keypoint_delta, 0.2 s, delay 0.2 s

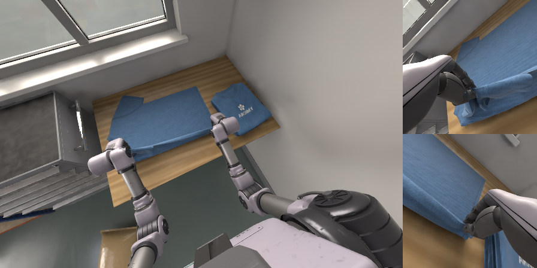R 81 769 354, 0 100 0, -40 0 92, 0, tips 14 38 125, 21 50 125, 5 50 126, -11 47 122, -28 49 110. L -389 696 181, 0 100 0, 40 0 -92, 0, tips 13 -39 124, 21 -51 126, 5 -52 125, -11 -47 122, -28 -48 109. Base. Camera 830, 0 93 36, 100 0 0

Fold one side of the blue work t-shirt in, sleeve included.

R495509513t506539479i498478489m500488494r500500500l500501500 L485528536t507463480i498521489m500510494r500500500l500500500 B500500500
